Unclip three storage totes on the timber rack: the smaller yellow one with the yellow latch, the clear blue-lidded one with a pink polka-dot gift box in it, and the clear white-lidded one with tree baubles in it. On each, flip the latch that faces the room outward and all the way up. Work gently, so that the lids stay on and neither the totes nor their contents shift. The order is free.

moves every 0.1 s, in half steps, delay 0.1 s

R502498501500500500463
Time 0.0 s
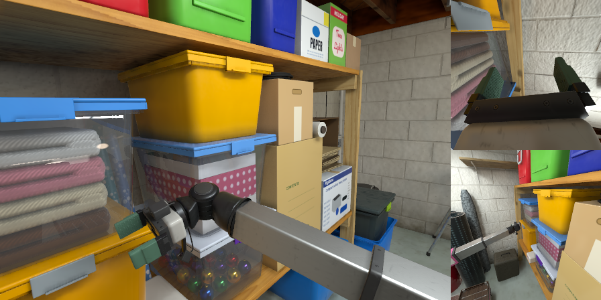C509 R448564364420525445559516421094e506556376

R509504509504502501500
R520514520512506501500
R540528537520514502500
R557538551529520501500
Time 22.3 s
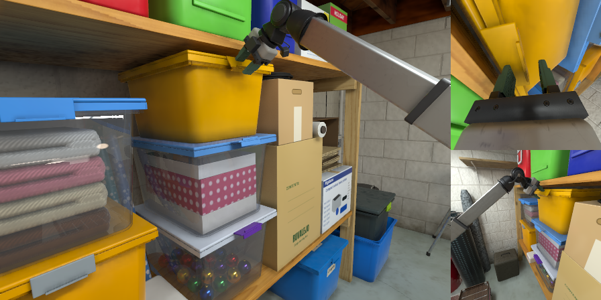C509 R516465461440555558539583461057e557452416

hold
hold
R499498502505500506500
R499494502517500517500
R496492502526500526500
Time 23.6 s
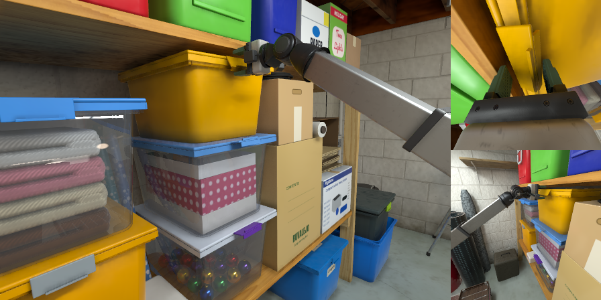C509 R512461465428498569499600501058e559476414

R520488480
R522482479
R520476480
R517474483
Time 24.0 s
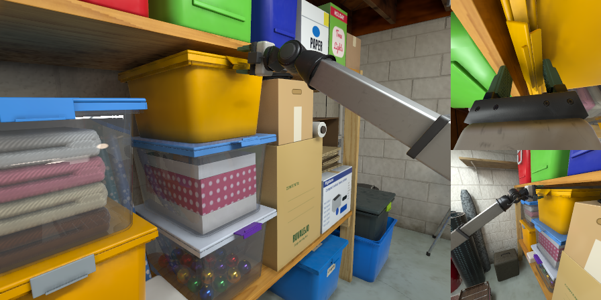C509 R515459462428489569493599508058e562477411

R512472487
R509474491
R506476495
R503482500
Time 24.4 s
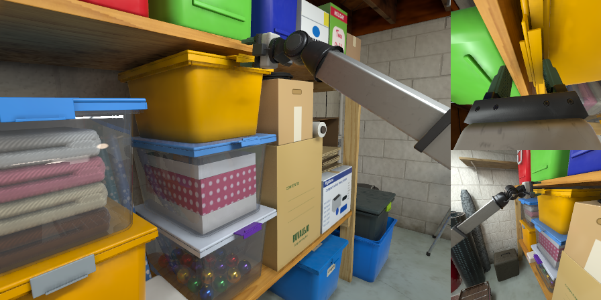C509 R518454459428490569493599507058e565471408

R500490500
hold
hold
R513504489
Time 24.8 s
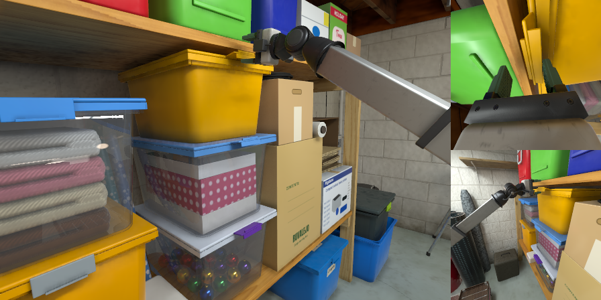C509 R518452458428490569493599507058e565470408

R528510476500500500536
R547514455
R557516442
R568520431
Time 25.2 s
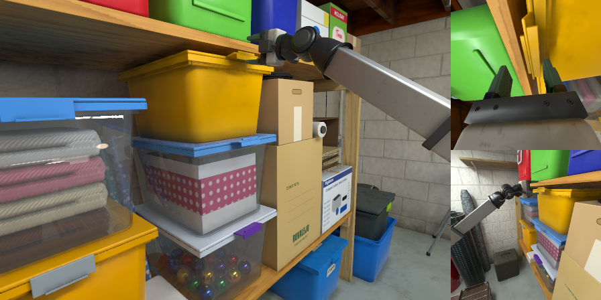C509 R523454454428490569493599507066e570472404

R572522428
R567522435
R553518447
R530510470
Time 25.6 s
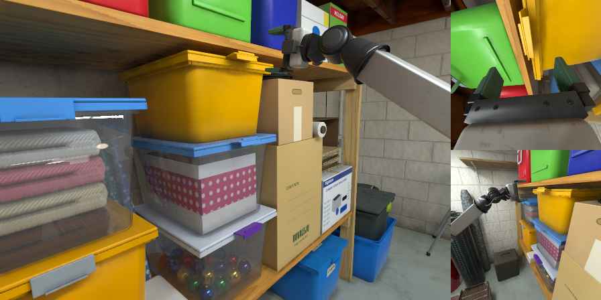C509 R537458440428490569493599507094e583478390

hold
hold
R499498502
hold
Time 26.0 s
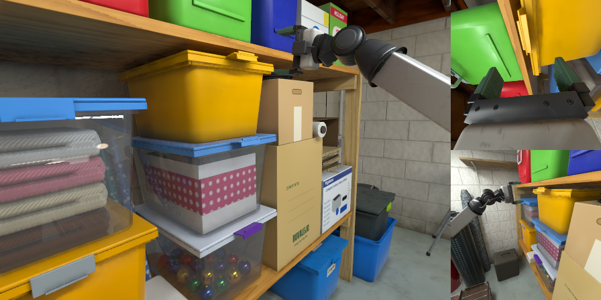C509 R540460436428490569493599507094e587479386

hold
hold
hold
hold
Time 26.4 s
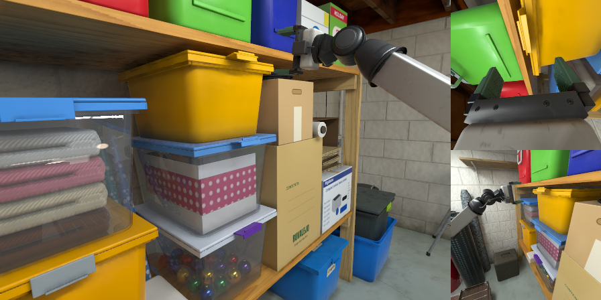C509 R540460436428490569493599507094e587479387

hold
hold
hold
